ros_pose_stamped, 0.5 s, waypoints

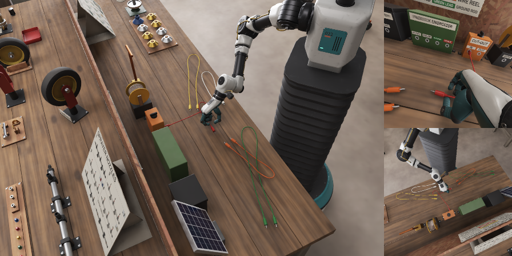R 287 -423 17, 30 27 -91, 66 -75 0, 10, tips 17 29 106, 18 65 107, 6 44 74, -10 40 66, -21 39 60. Base. Camera 1268 3 1313, -55 -31 -78, -43 90 -5
pose: {position: {x: 0.2869, y: -0.4229, z: 0.0174}, orientation: {x: -0.916, y: -0.343, z: -0.193, w: 0.073}}
gripper: {position: 0.0104}
thumb: {thumb_x: 0.0173, thumb_y: 0.0289, thumb_z: 0.1063}
index: {index_x: 0.0178, index_y: 0.0650, index_z: 0.1073}
middle: {middle_x: 0.0063, middle_y: 0.0437, middle_z: 0.0741}
ring: {ring_x: -0.0101, ring_y: 0.0402, ring_z: 0.0659}
little: {little_x: -0.0211, little_y: 0.0388, little_z: 0.0597}
base: {forward: 0.0000, left: 0.0000, turn_left: 0.000}

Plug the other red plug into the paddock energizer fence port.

pose: {position: {x: 0.3005, y: -0.4143, z: -0.0026}, orientation: {x: -0.898, y: -0.387, z: -0.192, w: 0.079}}
thumb: {thumb_x: 0.0176, thumb_y: 0.0283, thumb_z: 0.1060}
index: {index_x: 0.0180, index_y: 0.0649, index_z: 0.1071}
middle: {middle_x: 0.0063, middle_y: 0.0440, middle_z: 0.0737}
ring: {ring_x: -0.0101, ring_y: 0.0402, ring_z: 0.0655}
little: {little_x: -0.0208, little_y: 0.0388, little_z: 0.0597}
base: {forward: -0.0001, left: 0.0001, turn_left: 0.000}
